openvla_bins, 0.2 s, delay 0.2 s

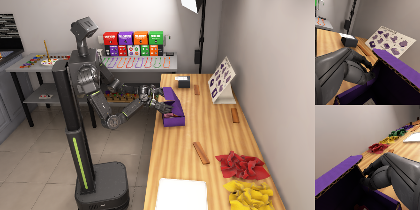R 95 19 1709, 84 16 51, 43 38 -82, 0, tips 15 33 104, 20 48 107, 3 43 105, -10 42 101, -23 41 91. L 79 -82 1886, 89 46 2, -27 55 -79, 0, tips 17 -34 104, 21 -49 106, 3 -43 104, -10 -39 101, -23 -41 92. Base. Camera 1037, -3 -86 -51

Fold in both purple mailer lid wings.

123 139 130 128 131 120 0 128 128 128 128 128 128 128 128 128 128 128 128 128 128 128 123 136 136 131 134 123 0 127 129 128 128 129 127 128 128 128 128 128 128 128 128 128 128 128 128
